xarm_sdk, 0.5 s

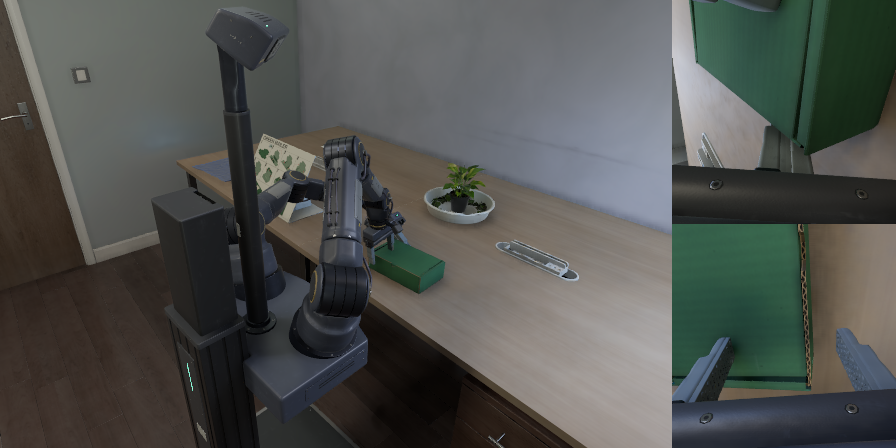R 510 67 68, 17 0 -98, -98 0 -17, 84. L 642 61 43, 0 -82 -57, 0 57 -82, 0. Base. Camera -468 -763 848, 60 65 -46, 73 -68 0
right.set_servo_cartesian([509.8, 67.0, 67.6, -170.0, 0.2, -89.8])
right.set_gripper_position(647)
left.set_servo_cartesian([641.6, 61.3, 43.2, -124.8, 0.3, 180.0])
left.set_gripper_position(0)
base.move(0.0, 0.0, 0.0)

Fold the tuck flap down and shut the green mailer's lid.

right.set_servo_cartesian([507.8, 52.9, 134.9, -170.9, 0.6, -89.8])
right.set_gripper_position(338)
left.set_servo_cartesian([653.3, 102.5, 77.4, -119.8, 3.2, 198.8])
left.set_gripper_position(201)
base.move(0.0, 0.1, 0.0)
